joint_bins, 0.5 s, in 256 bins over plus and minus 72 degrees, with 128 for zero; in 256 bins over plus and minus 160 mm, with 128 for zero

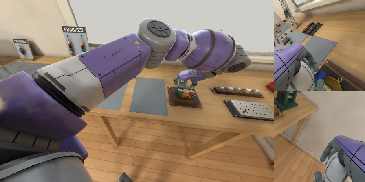R joints 154 78 -115 97 -117 88 -107, 506 -506 167, 0 0 -100, 56 -83 0, 16, tips 17 25 107, 17 69 108, 6 43 74, -10 40 66. L joints 127 4 -112 57 89 -108 147, 589 97 52, 0 0 -100, 16 -99 0, 11, tips 17 -28 107, 18 -64 108, 6 -45 63, -10 -42 56. Torso joints 393. Base. Head 40 46. Camera 161 52 392, 54 45 -71, 64 -77 0

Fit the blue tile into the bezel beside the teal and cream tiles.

128 128 128 128 128 128 128 44 128 128 128 128 128 128 128 128 128 128 128 128 129 131 127 139 124 131 140 0 128 128 128 128 128 128 128 128 128 128 128 128 128 128 128 128 128 128
